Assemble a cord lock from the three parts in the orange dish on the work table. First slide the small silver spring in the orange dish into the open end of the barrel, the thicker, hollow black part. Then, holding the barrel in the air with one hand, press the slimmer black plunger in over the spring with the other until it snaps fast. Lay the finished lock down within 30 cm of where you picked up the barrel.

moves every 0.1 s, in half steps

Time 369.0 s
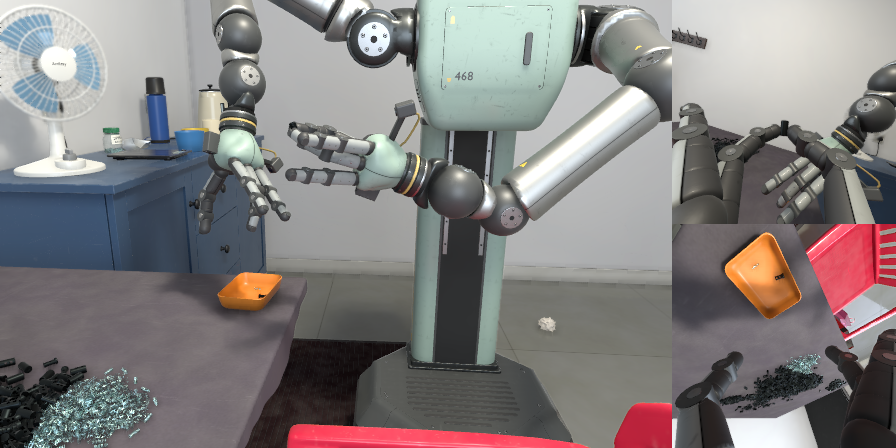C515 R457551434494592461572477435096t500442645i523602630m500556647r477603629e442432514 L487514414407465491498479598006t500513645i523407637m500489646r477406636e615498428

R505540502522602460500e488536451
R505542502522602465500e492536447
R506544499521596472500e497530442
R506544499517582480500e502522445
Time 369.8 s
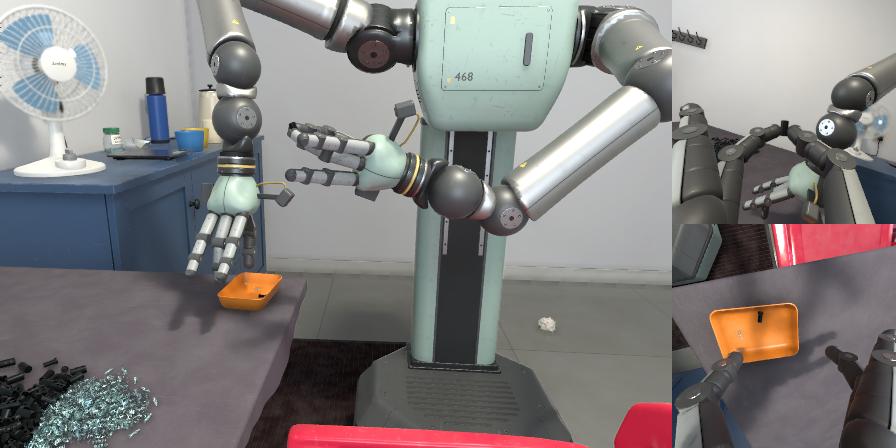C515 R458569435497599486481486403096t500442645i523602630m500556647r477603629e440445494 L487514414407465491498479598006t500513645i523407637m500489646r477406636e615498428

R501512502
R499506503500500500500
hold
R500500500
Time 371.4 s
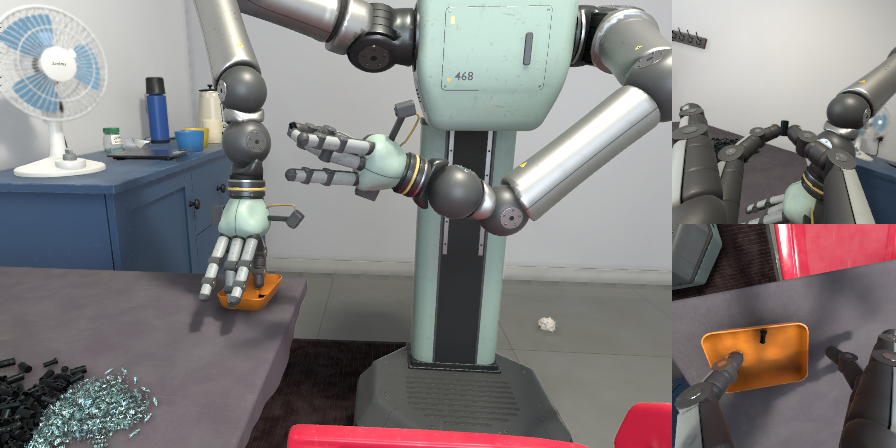C515 R462577434498599486481486403096t500442645i523602630m500556647r477603629e441449488 L487514414407465491498479598006t500513645i523407637m500489646r477406636e615498428

R498502486
R498502486
R496502484
R496502486
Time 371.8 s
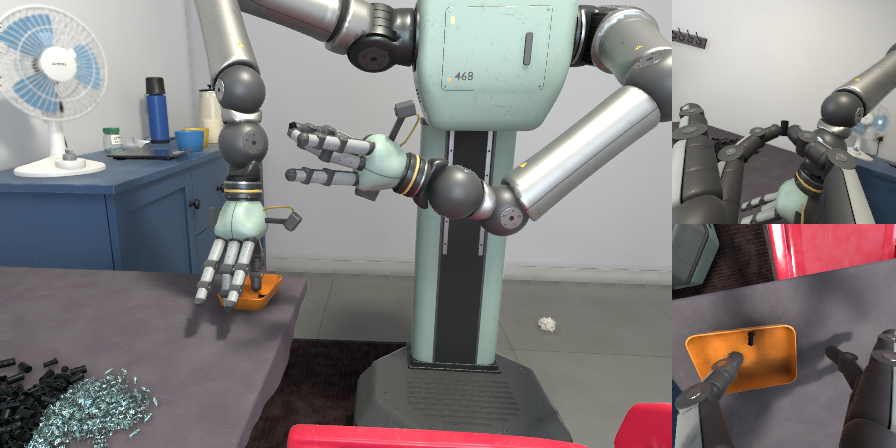C515 R461577431498599486481486403096t500442645i523602630m500556647r477603629e442449485 L487514414407465491498479598006t500513645i523407637m500489646r477406636e615498428

R498500486
R498500490
R498500496
R499496503
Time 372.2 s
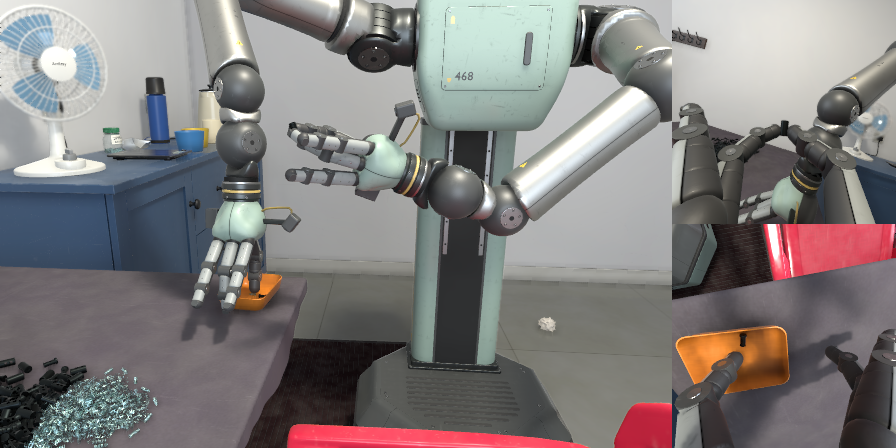C515 R461576429498599486481486403096t500442645i523602630m500556647r477603629e443449483 L487514414407465491498479598006t500513645i523407637m500489646r477406636e615498428

R499488503
R500486504
R499484503t500502500i500501499m500499500
R499478503501496502500t500506500m500496500
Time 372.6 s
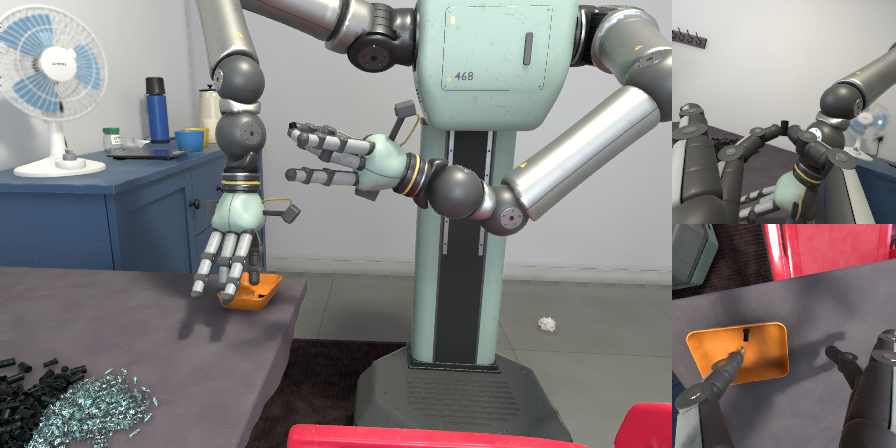C515 R461573429498599486481486403095t500443645i523601630m500556647r477603629e442448486 L487514414407464491498479598006t500513645i523407637m500489646r477406636e615498428

R499474503501486502500t500509500m500492500
R500480504503468503500t500511500m500490500
R501488508505450507500t500509499m500489496
R500496511506434508500t500506498m500489492
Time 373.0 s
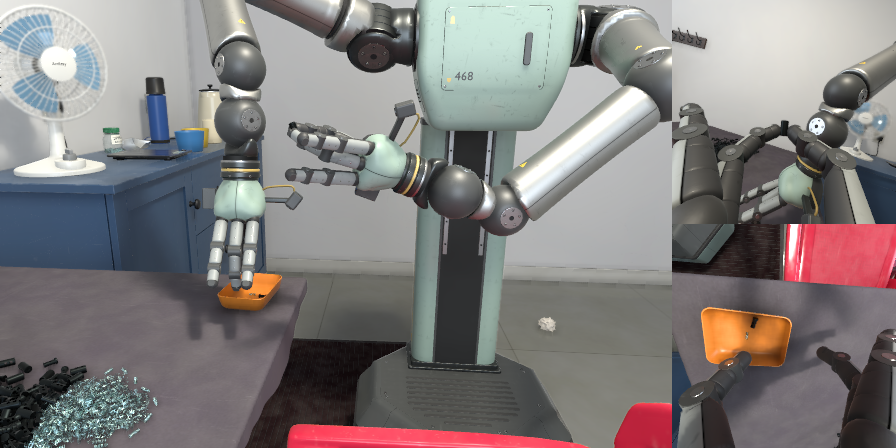C515 R461569430498599488511488401072t500453645i523601631m500544645r477603629e444444487 L487514414407464491498479598006t500513645i523407637m500489646r477406636e615498428

R500502511506426508500t500505497m500489488e518474486
R500504511505424507500t500505494m500490487e521474482
R502504510505424507500t500507492m500490491e518478486
R503504512505424507500t500509488m500490495e516480487
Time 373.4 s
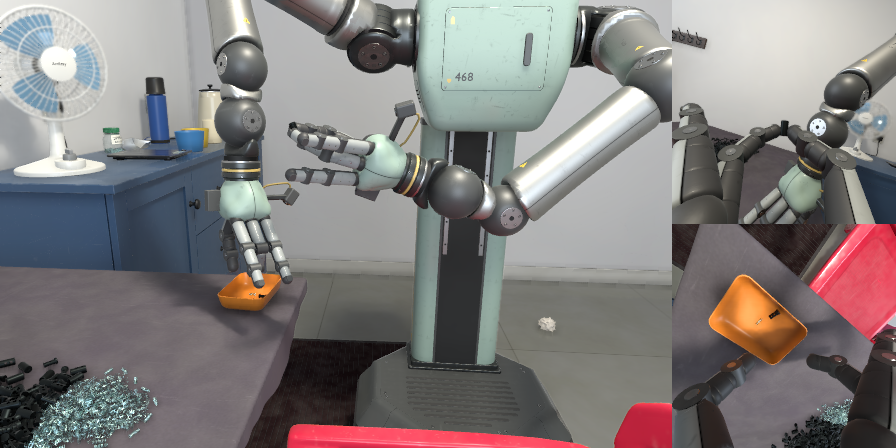C515 R461569432499600491564494423052t500460638i523601631m500530631r477603629e447439483 L488514414407464491498479598006t500513645i523407637m500489646r477406636e615499428

R501504513505422507500t500510489m500490498e519480483
R501502513504422505500t500508493m500490500
R501504513506424504500t500506497m500489500
R501504513506422504500t500505499m500490500e507494495
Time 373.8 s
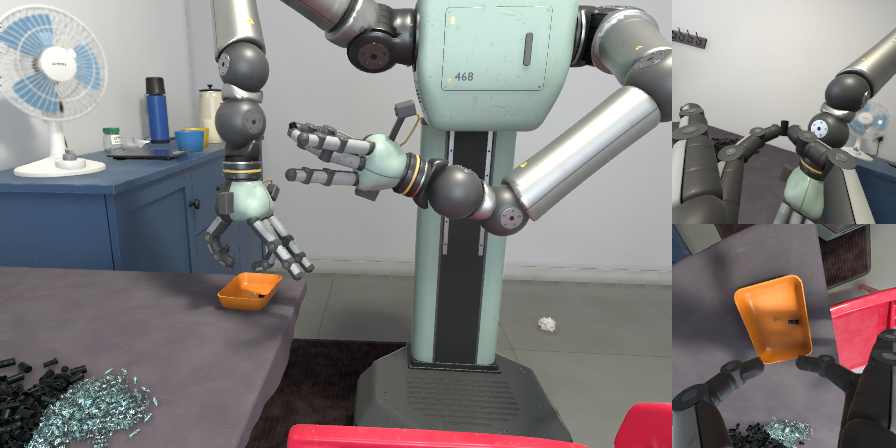C515 R462569435499600495596499471030t500470628i523601631m500518631r477603629e451435480 L488514414407464491498479598006t500513645i523407637m500489646r477406636e615498428

R503504512503422503500t500505500m500495500e502498499
R501504513503422503500t500506501m500496500e502498499
R500502511503424503500t500508501e499498503
R501504513505422502500t500510500e502498499
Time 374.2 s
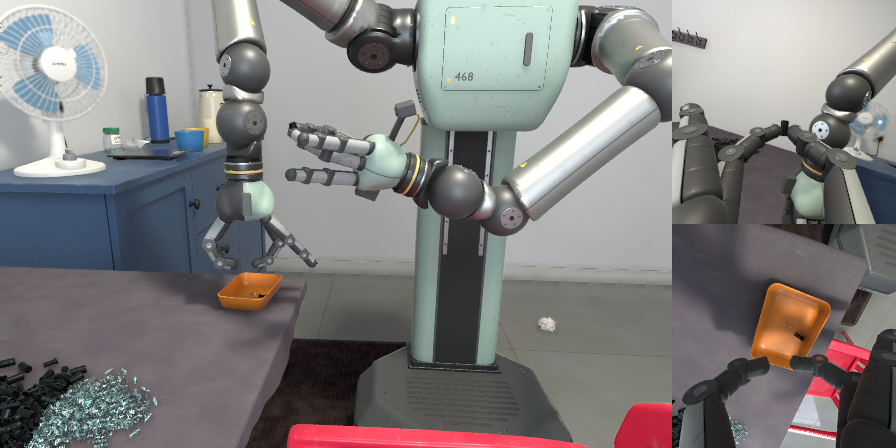C515 R462570437500600498596501529018t500477629i523601631m500513631r477603629e451436480 L488514414407464491498479598006t500513645i523407637m500489646r477406636e615498428

R501504513504422500500t500502499m500497499e502498499
R502504510504422500500t500506496i500499500m500489494r500496503e500500500
R502504510504424498500t500501500i500502498m500499500r500500501e503498497
R501504513504424498500t500504500i500502498m500502501r500501499e499500503
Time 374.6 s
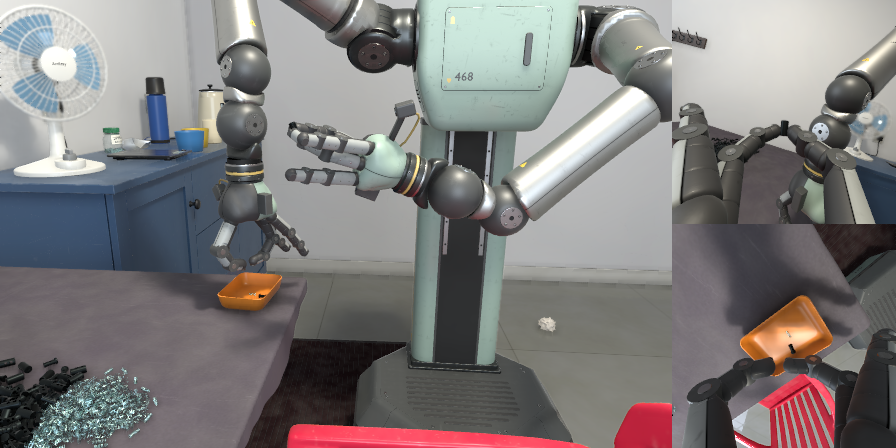C515 R463570439501600501563498578008t500482628i523599632m500508628r477601631e451436479 L487514414407464491498479598006t500513645i523407637m500489646r477406636e615498428

R501504513504424498500t500504501e500498500
R502506510504436498500t500504499i500502498m500496498r500500501
R501508506502448499500t500507496i500499501m500488493r500495504e504500494
R500514504501468497500t500501501i500504496m500502501r500499500e493512503
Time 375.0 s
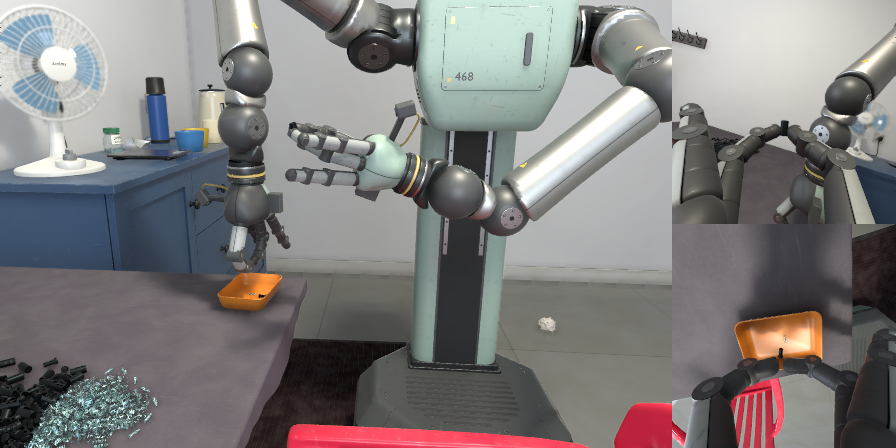C515 R463571441501600504523496597000t500487627i523598633m500504626r477599632e452436478 L488514414407464491498479598006t500513645i523407637m500489646r477406636e615499428

R500518504499486498500t500500501i500504496r500502498e489518505
R499520503i500504496r500505495e493514499
R498520501500500500500i500503498e499512492
R500518500r500503498e499510492
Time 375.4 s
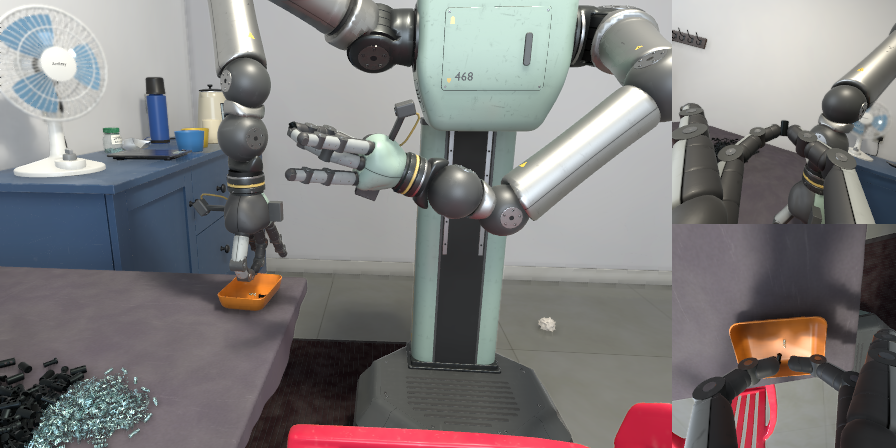C515 R463575441501600504520496598008t500486629i523600632m500512631r477599633e450440477 L487514414407465491498479598006t500513645i523407637m500489646r477406636e615498428

R500516500i500504496
R499514503i500502498r500504496
R499510503r500502498
hold
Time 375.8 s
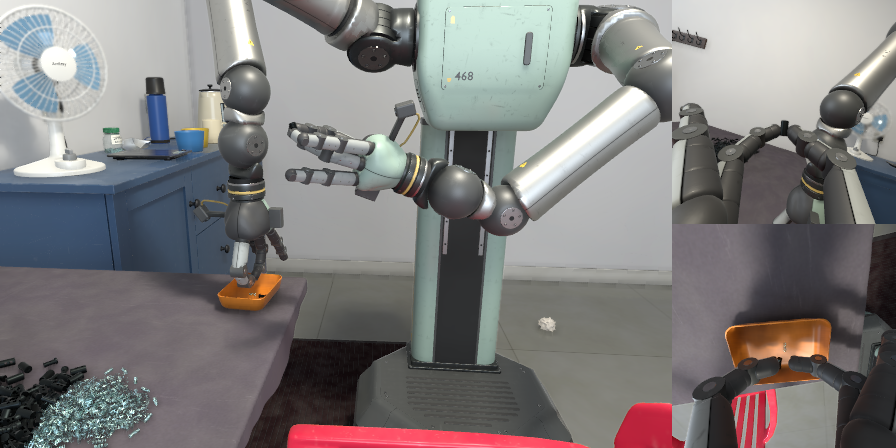C515 R463577441501600504520496598009t500486628i523602629m500512631r477602629e450442476 L487514414407465491498479598006t500513645i523407637m500489646r477406636e615498428

hold
hold
R495508504500504500500
R490514507500508500500
R492520506500508500500
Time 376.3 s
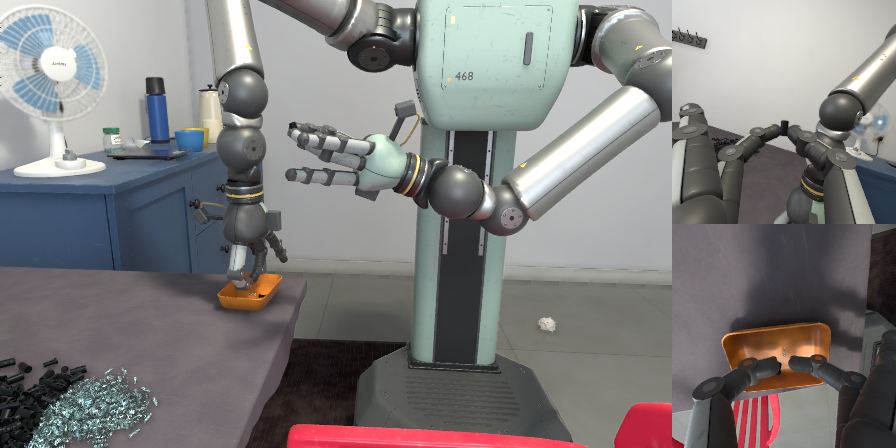C515 R462579442501600504523496597009t500486628i523602629m500512631r477602629e449443476 L488514414407464491498479598006t500513645i523407637m500489646r477406636e615498428

R495524504498506501500
R499522503
R501516502500500500500
R500510500
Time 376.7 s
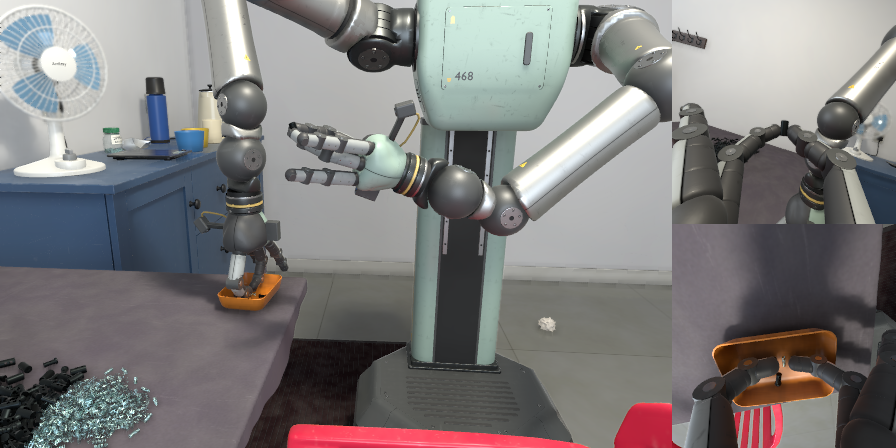C515 R462583442501600504525496597009t500486628i523602629m500512631r477602629e449446475 L487514414407465491498479598006t500513645i523407637m500489646r477406636e615498428

R498508501
R498506501
hold
Rt500500501
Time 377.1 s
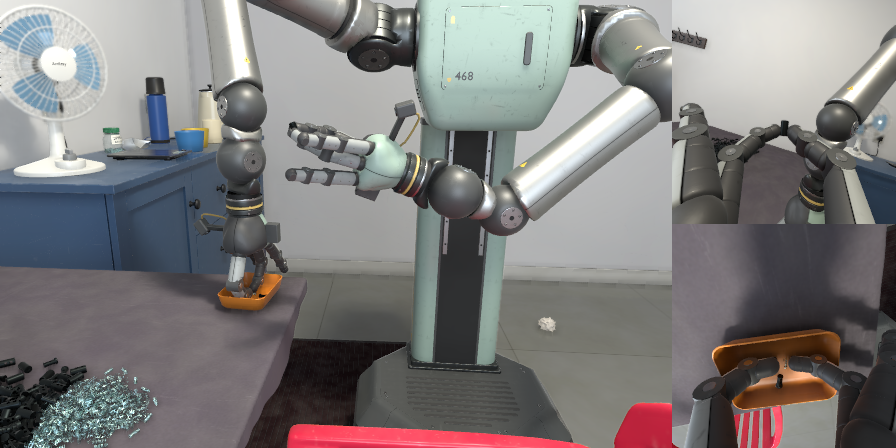C515 R462584442501600504525496597008t500486628i523602629m500512631r477602629e449447475 L488514414407464491498479598006t500513645i523407637m500489646r477406636e615498428

hold
hold
hold
Rt500499501
hold
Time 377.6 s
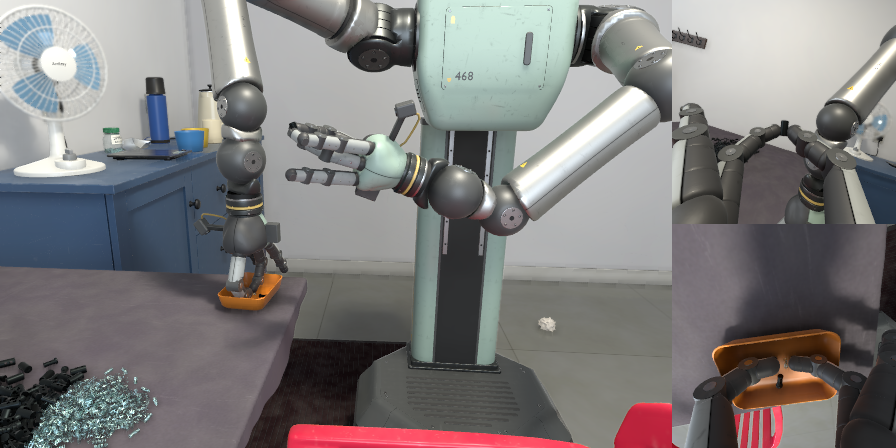C515 R462584442501600504525496597008t500486628i523602629m500512631r477602629e449447475 L488514414407464491498479598006t500513645i523407637m500489646r477406636e615498428

R499504503
Rt500501501m500498500
Rt500504501m500495500
hold
Rt500504500m500495500
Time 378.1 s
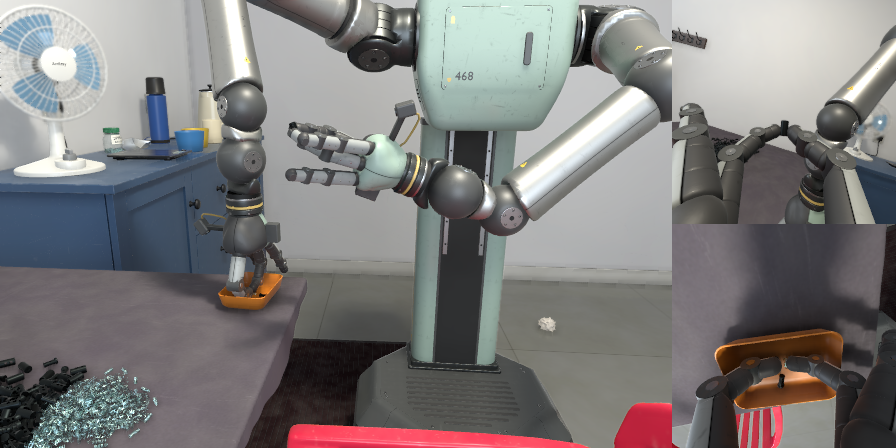C515 R462584442501600504525496597002t500489629i523602629m500509631r477602629e449447475 L488514414407464491498479598006t500513645i523407637m500489646r477406636e615498428

Rt500504500m500495500
hold
Rt500499500m500499499
Rt500500499i500498502m500497498r500498502
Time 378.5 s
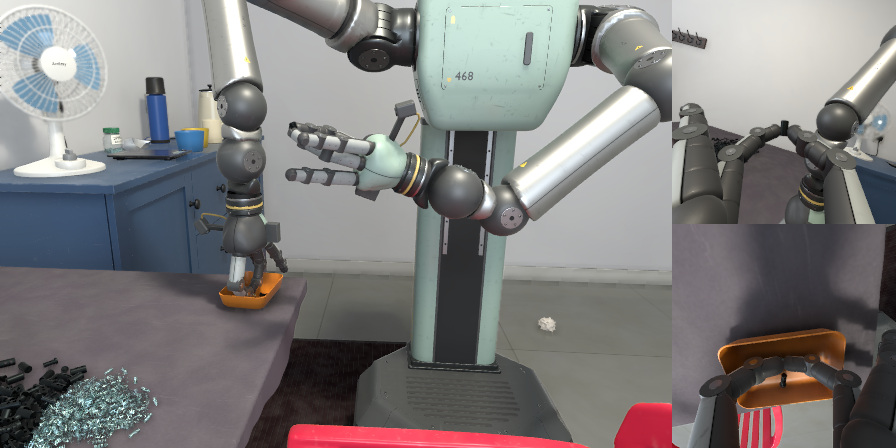C515 R462583442501600504525496597000t500491629i523602629m500506631r477602629e449447475 L488514414407464491498479598006t500513645i523407637m500489646r477406636e615498428

Rt500502498i500494505m500495497r500494505
hold
Ri500494505r500494505
Ri500494505r500494505
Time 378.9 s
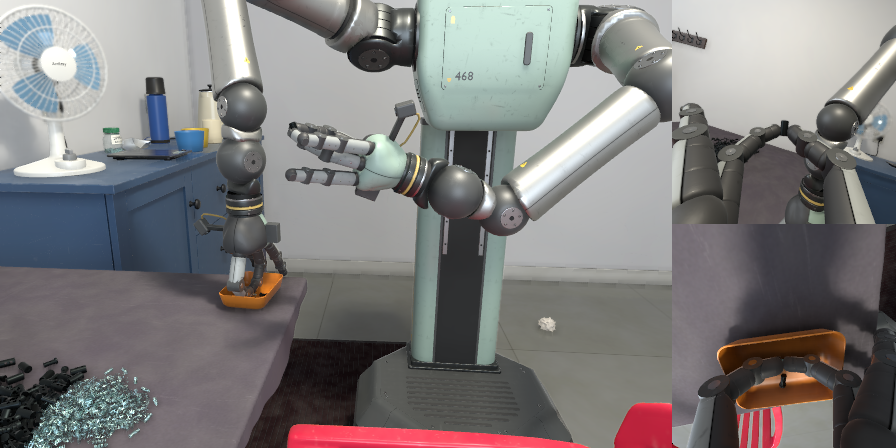C515 R462584442501600504525496597000t500491628i523597634m500506630r477597634e449447475 L488514414407464491498479598006t500513645i523407637m500489646r477406636e615498428

Ri500493505r500493505
R500502500
R498494501
R498482501497498499500i500496503r500496503
